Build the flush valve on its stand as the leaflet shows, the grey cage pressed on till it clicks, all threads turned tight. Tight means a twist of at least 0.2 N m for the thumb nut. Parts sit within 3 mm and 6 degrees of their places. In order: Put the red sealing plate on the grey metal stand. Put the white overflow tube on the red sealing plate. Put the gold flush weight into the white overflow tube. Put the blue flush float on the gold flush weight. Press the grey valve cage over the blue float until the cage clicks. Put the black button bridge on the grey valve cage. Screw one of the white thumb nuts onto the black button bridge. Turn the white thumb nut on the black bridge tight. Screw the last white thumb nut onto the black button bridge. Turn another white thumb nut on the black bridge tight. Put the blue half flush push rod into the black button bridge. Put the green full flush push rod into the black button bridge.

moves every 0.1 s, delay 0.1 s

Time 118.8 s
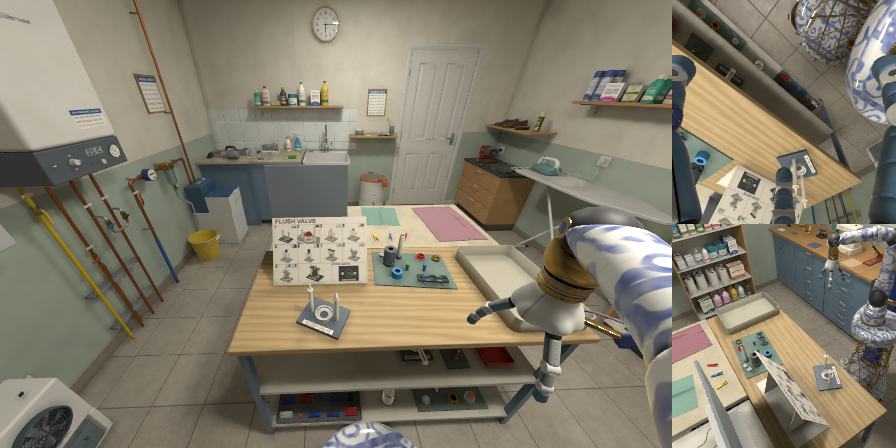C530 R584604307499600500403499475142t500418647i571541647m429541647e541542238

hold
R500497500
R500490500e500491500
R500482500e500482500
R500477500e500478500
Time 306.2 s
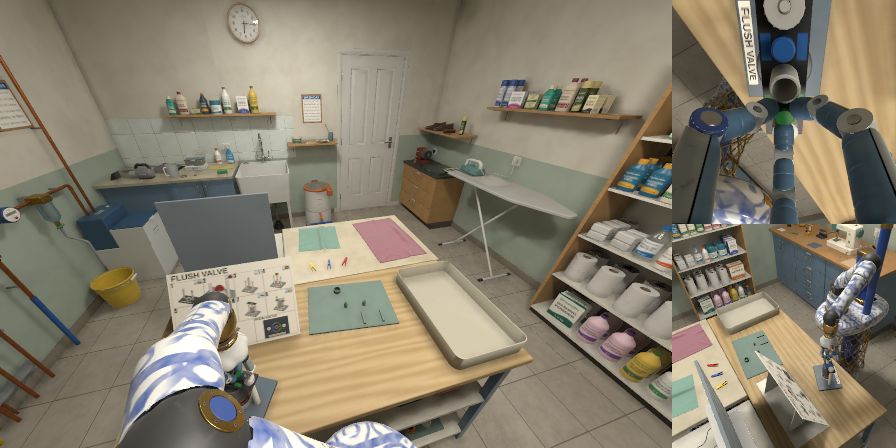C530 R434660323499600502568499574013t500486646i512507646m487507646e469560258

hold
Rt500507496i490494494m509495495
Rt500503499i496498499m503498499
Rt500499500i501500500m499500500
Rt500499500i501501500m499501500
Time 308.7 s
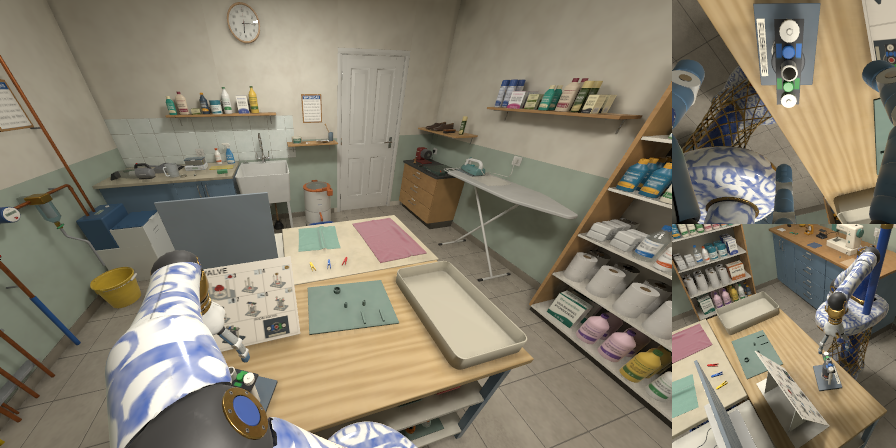C530 R427633322499600502568499574140t500423647i567539647m432539647e474556256

hold
hold
R501501501
hold
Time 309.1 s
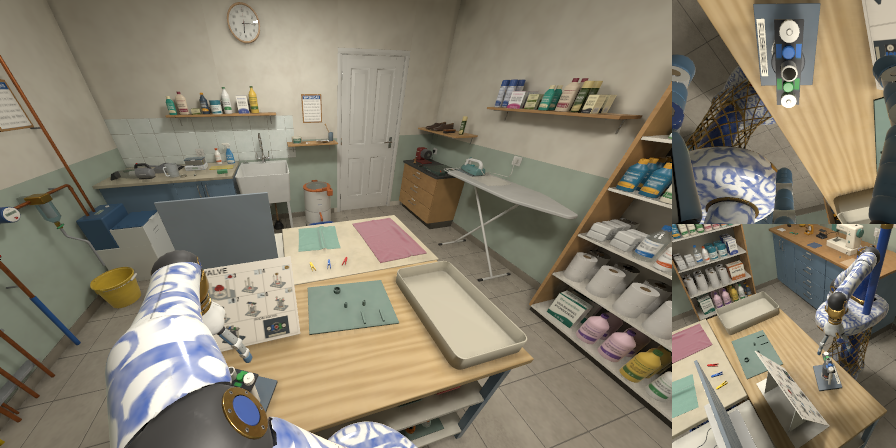C530 R427633322499600501568499574142t500418647i571541646m429541646e474556257

R500500500
hold
hold
hold
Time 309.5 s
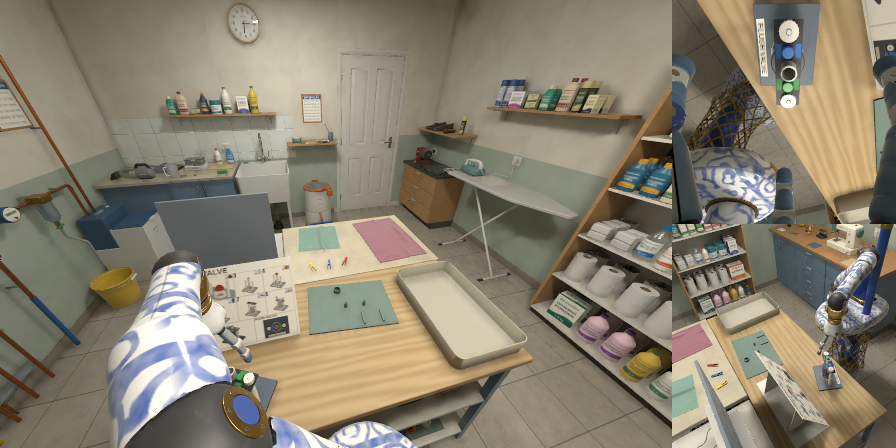C530 R427633323499600501568499574142t500417647i571541646m429541646e474556257

hold
hold
hold
hold
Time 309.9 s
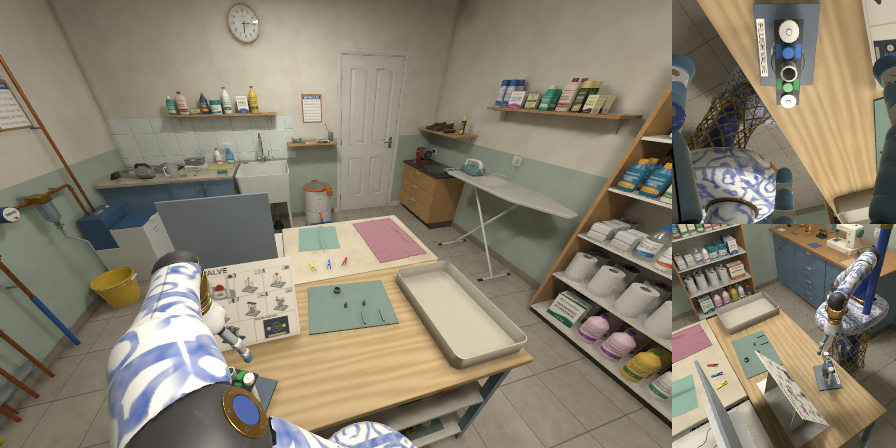C530 R427633322499600501567499574142t500417647i571541646m429541646e474556257

done
